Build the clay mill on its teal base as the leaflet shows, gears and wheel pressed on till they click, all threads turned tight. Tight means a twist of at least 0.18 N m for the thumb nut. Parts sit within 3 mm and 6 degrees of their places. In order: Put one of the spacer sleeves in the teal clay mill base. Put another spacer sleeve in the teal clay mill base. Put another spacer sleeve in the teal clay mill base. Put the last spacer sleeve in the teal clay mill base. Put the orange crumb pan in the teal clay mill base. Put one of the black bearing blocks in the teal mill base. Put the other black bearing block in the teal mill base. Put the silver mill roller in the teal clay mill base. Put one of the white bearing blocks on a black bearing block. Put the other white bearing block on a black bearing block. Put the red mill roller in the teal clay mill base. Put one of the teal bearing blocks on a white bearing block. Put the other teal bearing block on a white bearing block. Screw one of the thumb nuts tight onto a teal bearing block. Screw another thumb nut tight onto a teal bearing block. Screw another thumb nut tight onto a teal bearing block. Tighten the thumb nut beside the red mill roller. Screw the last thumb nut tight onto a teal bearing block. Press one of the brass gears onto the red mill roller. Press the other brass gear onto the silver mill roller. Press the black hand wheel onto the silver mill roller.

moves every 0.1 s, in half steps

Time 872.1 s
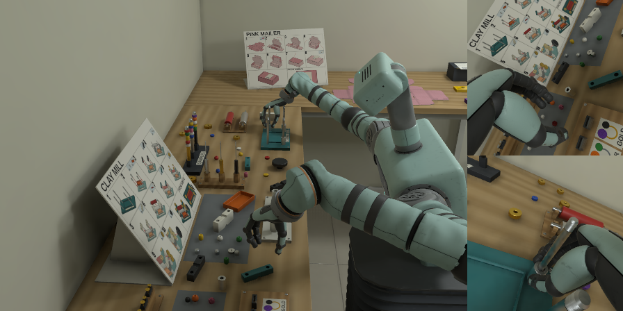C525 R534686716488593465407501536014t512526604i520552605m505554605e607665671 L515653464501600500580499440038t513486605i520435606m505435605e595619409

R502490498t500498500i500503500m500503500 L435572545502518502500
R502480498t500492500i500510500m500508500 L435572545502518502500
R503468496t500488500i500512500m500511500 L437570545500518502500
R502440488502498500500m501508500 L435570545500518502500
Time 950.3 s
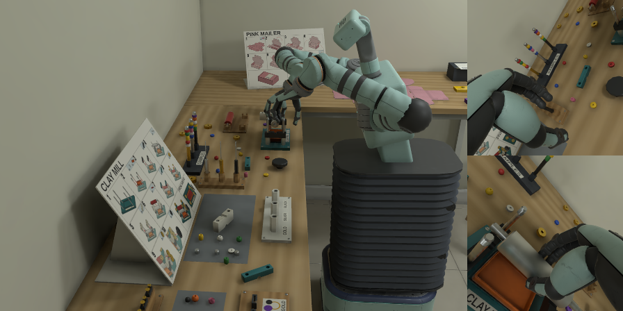C525 R539673699500600500401500510024t513522604i520558605m505558605e554632771 L540639608500600500586500449040t512487605i520434605m505435606e621620562

R504508501
hold
hold
hold
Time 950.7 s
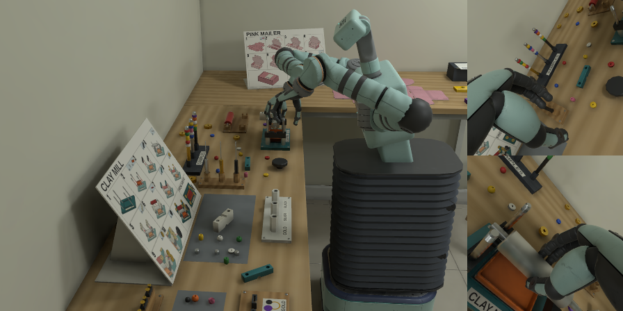C525 R539674699500600500401500510024t513522604i520558605m505558605e554633771 L540639607500600500586500449040t512487605i520434605m505435606e621620562

R501498504500496500500
R504500503
R504504503500498500500
R504506503
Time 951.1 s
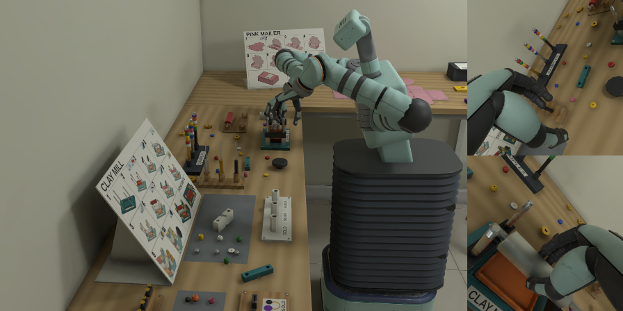C525 R539675699500600500400500508024t513522604i520558605m505558605e554634771 L540639608500600500586500449040t512487605i520434605m505435606e621620562

R504508501
R504508501t501528489
R502506502
R502506502
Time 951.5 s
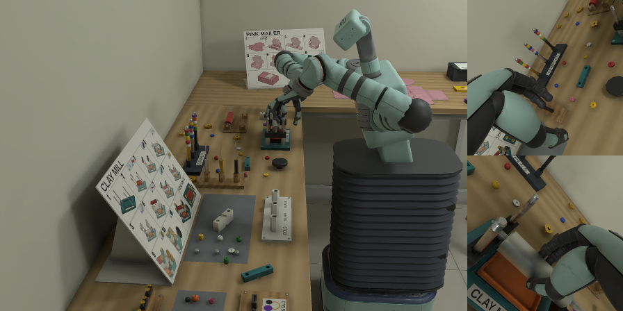C525 R539678699500600500400500508024t512522604i520558605m505558605e554636771 L540639608500600500586500449040t512487605i520434605m505435606e621620562

R504506501
R504506501
hold
hold
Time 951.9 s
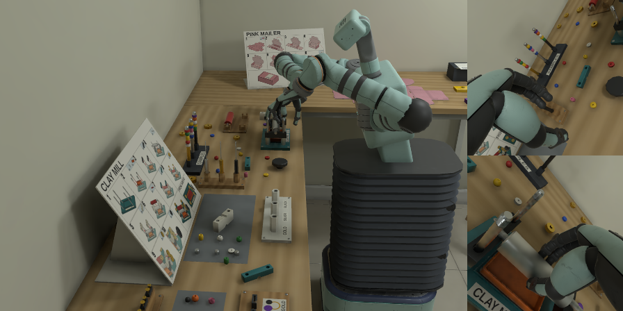C525 R539679699500600500400500508024t512522604i520558605m505558605e554637771 L540639608500600500586500449040t512487605i520434605m505435606e621620562

hold
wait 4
R502494502t502525490i499487496m500487495 L495470493t500499500i500501500m500501500
Rt501512497i499494499m500494498 L483446481
Rt500499500i500501500m499500500 L467440461
